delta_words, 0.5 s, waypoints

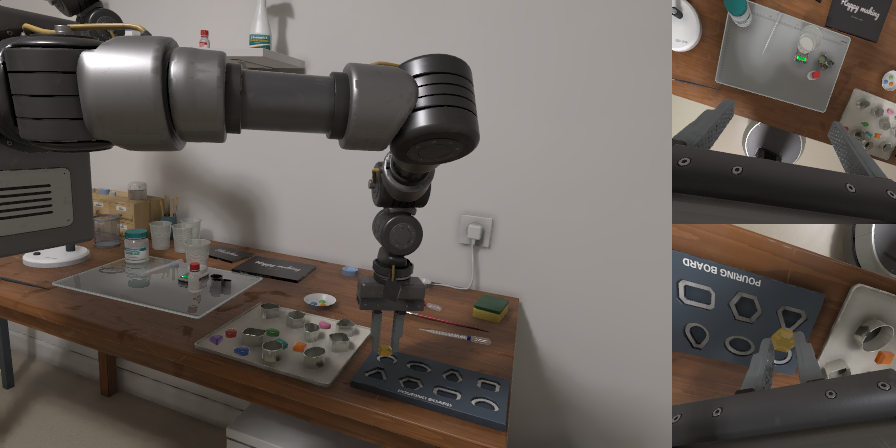R 111 383 741, -1 100 0, -100 -1 -10, 24. L -467 48 1026, 7 97 25, 96 0 -28, 110. Base. Camera 1209, 1 22 97, 100 -6 0

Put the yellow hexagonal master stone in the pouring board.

R right 48 down 17 near 33 ccw 2 tipright 1 close 1 L right 0 B500500500
